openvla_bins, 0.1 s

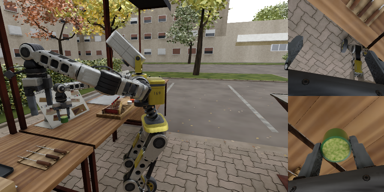R -547 150 1070, 1 97 26, 75 -18 64, 47. L -401 43 619, 1 97 26, -12 -25 96, 110. Base. Camera 518, -1 -97 -26

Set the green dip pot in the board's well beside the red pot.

128 128 128 128 128 128 98 128 128 128 128 128 128 255 128 128 123
